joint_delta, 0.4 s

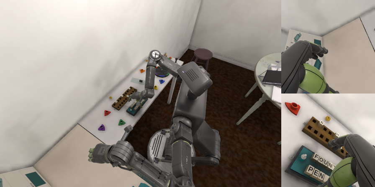R joints 108 14 -110 122 -116 89 -55, 409 -22 96, 3 -1 -100, 96 -27 3, 96, tips 15 -12 123, 24 105 124, 6 103 126, -10 40 66, -21 39 59. L joints 29 109 7 94 109 -87 6, 349 491 380, 0 0 -100, -100 0 0, 96, tips 15 12 123, 21 -106 124, 4 -106 125, -13 -107 122, -28 -104 102. Torso joints 345. Base. Camera 131 643 1087, 21 -60 -77, -94 -33 0

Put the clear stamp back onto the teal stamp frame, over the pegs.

R502525493506507512515482t500514501i500484501m500491499r500500500l501500500 B500500500
